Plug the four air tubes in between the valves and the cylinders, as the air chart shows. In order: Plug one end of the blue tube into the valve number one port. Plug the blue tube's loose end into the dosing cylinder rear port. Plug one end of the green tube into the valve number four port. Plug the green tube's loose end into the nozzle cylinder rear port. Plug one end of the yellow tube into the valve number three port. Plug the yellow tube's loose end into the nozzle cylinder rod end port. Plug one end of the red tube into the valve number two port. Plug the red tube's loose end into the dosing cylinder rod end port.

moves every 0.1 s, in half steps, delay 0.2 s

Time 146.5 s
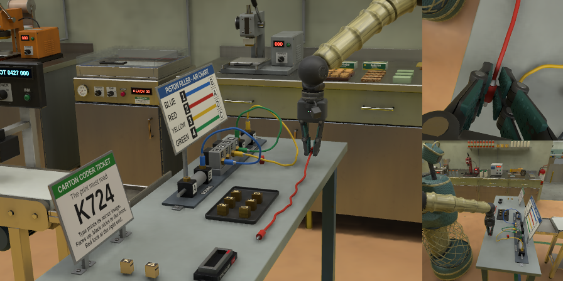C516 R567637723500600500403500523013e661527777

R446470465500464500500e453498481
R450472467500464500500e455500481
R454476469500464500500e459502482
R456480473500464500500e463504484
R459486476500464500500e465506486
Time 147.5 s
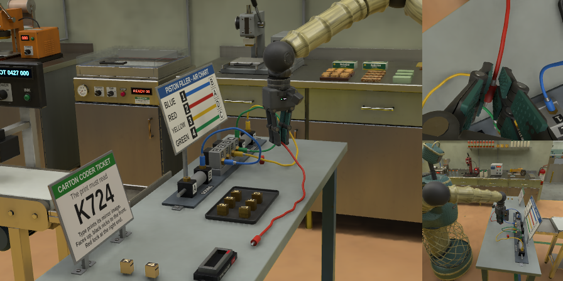C516 R542627708501600500411500454013e639529768

R476516495500464502500e478522499
R476520499502466500500e478524499
R476520501502466500500
R474524500500464500500
R472524504500464502500
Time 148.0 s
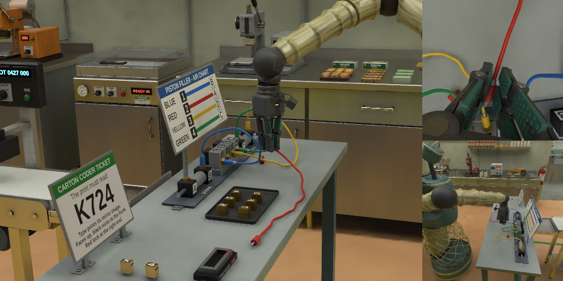C516 R536632707501600500432501427013e632536767

R467524508500464502500e478532501
R461524512500464500500e476534499
R461522514500470500500e474528494
R465512512500480500500e480520495
R475504509502488502500
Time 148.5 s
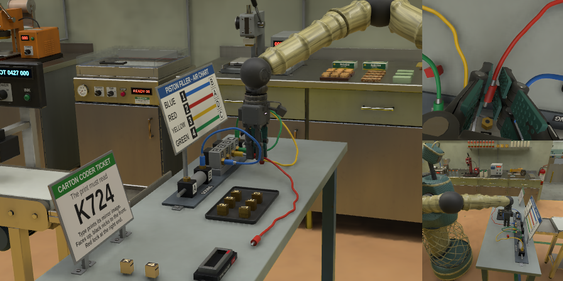C516 R526639710501600500459500409013e625543766

hold
hold
hold
hold
R492500500
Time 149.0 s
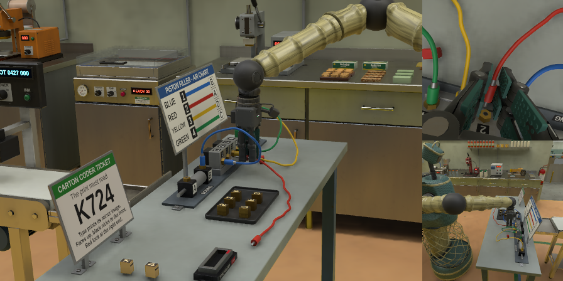C516 R523640711500600501464500407013e623545766

R482500497
R478500499
R480500501
R486500503
R492500504
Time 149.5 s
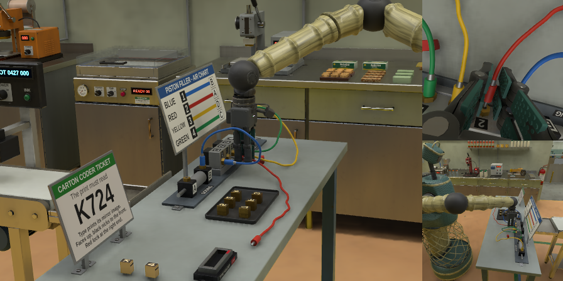C516 R519640711500600501464500407013e621545764

R492500504
hold
hold
R502500502
R510500499e510502509
R520500499
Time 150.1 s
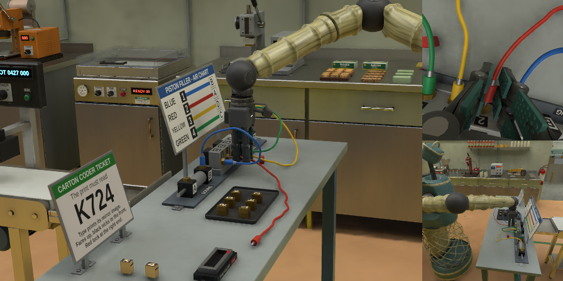C516 R518640711500600501464500407013e620545763

R524500501
R518498499
R510500497
hold
hold
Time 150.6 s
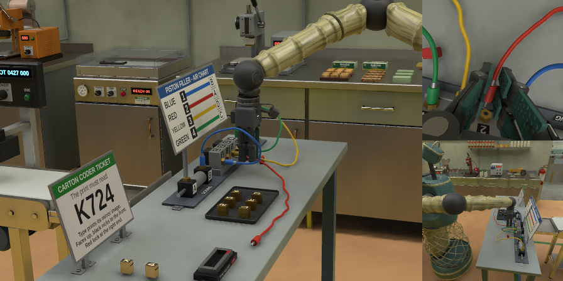C516 R523640711499600501464500407013e624545766

R500498500
hold
R498498500
R490498499
R482500499
R480500499
R480500501
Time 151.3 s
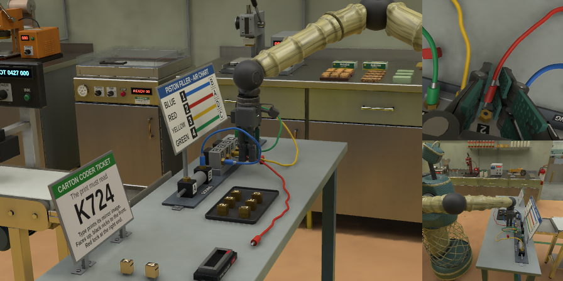C516 R522640711500600500464500407013e622545765

R484500503
R490500503
R490500503
Re500510504
R492500506500500502500
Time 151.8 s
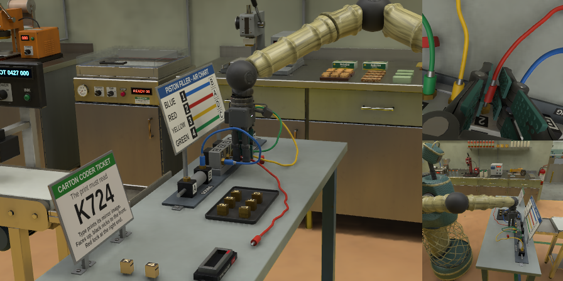C516 R518640711500600500464500407013e620545763

hold
R492500504
R494500502
R498500502
hold
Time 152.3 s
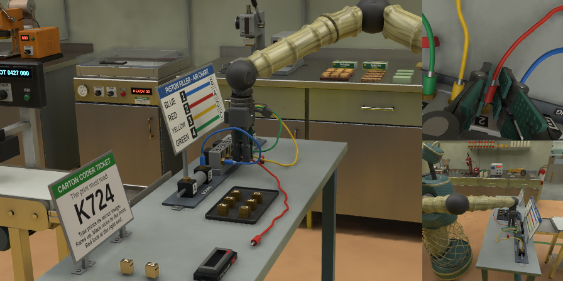C516 R518640711501600500464500407013e620546764

R498500500
R498500500
hold
hold
R498500502
hold
R496500502
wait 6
R496498502
R498498504
hold
R498500506
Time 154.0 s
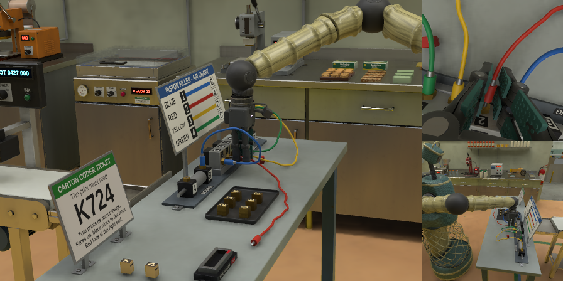C516 R518640711500600500465500406013e620546764

R496502504
hold
R498502504
R496504504
R496506502
R498500500
R500496500
hold
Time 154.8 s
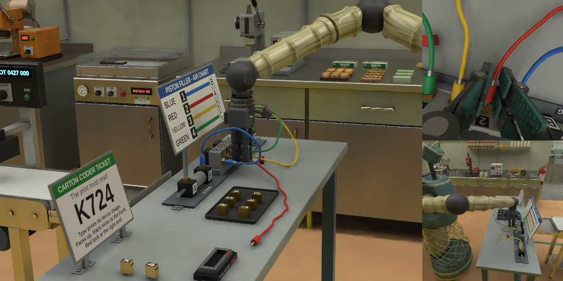C516 R518640712500600500464500407013e620546764

R496498502
R494498502
R494498502
R496498502500498500500
R496498502
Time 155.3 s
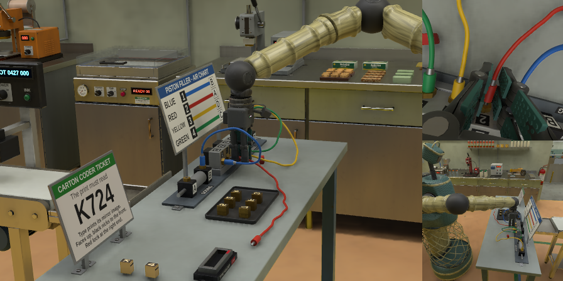C516 R517640712500600500464500407013e620546763

R494500502
R494500502498500500500
R494500502
R494500502
hold
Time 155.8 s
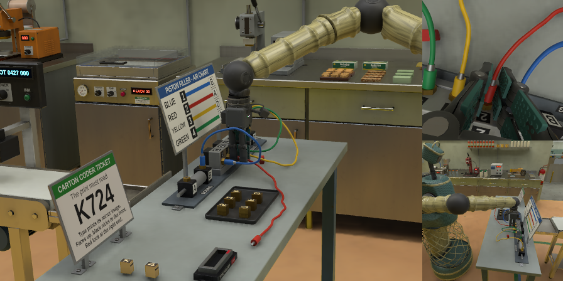C516 R516640712501600499465499406013e619547763

R494500500
R494500502500498500500
R494500502
hold
R492500502
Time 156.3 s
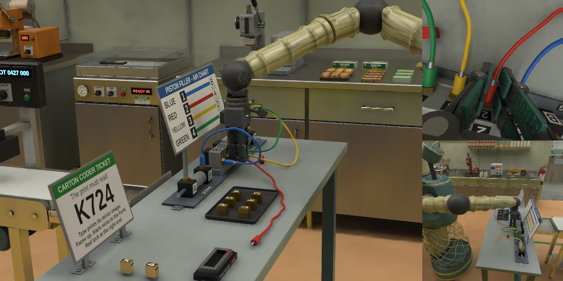C516 R516640713501600499466499406013e619547763

hold
R490500501
R490500503500500502500
hold
R490500503500500500500
R498502500
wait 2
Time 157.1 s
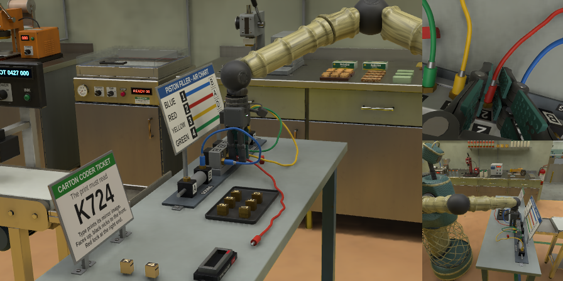C516 R515640713502600498466499406013e618547763

hold
hold
R490502503
R482502505
R480502507
R482502507
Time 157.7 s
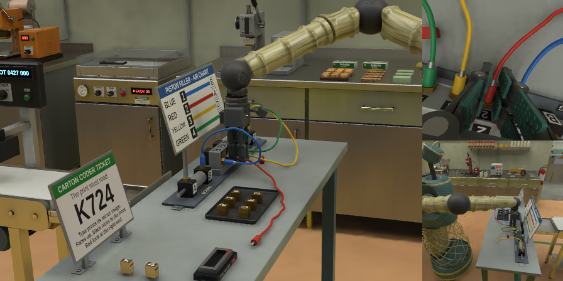C516 R515640713502600498466499406013e618547762

R492502504
R500502500
R502502498
hold
hold
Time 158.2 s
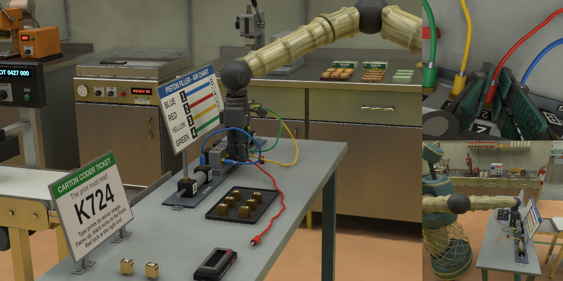C516 R516640713502600498466499406013e618546762

R500502498500500500515
hold
hold
hold
hold
hold
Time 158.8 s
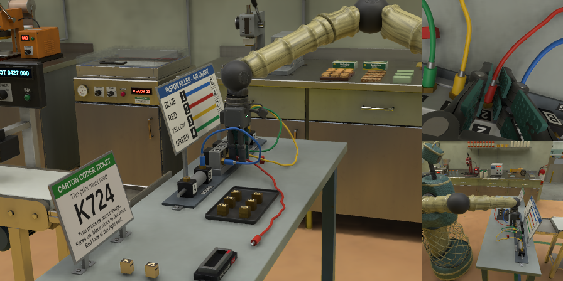C516 R516640713501600499465499406013e619546762

hold
hold
R502486498e502502502
R502466498500498500500
R510444493500494500500
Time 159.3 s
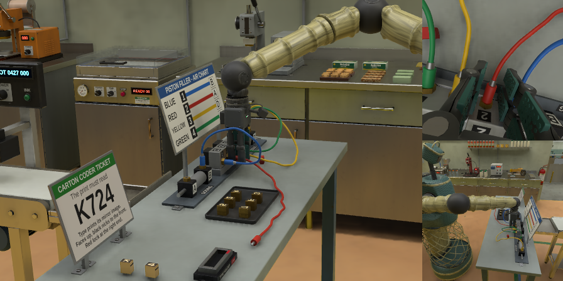C516 R516640712502600499465499406028e619547763

R527424482500486500500e524462503
R544418467500478500500e532462508
R557426453500472500500e532462506
R560440439500468498500e526466502
R559450425500464498500e516468495
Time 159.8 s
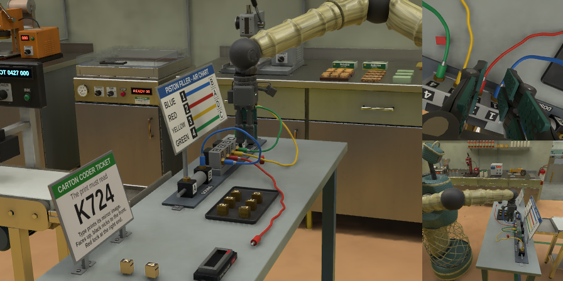C516 R525621706501600499481499402028e626537764

R549462415500462500500e501474486
R536474406500462500500e483482477
R522488399500464498500e466488466
R508500392500464498500e450496457
R496510392500464500500e441504450
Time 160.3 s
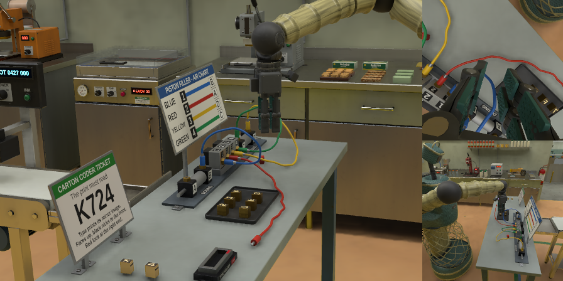C516 R536611682501600500516500401028e625530759

R490516393500464500500e437508446
R484518395498466500508e435512442
R480522395498468500500e434516438
R478526397500468500500e434518434
R476528398500470502500e436520430
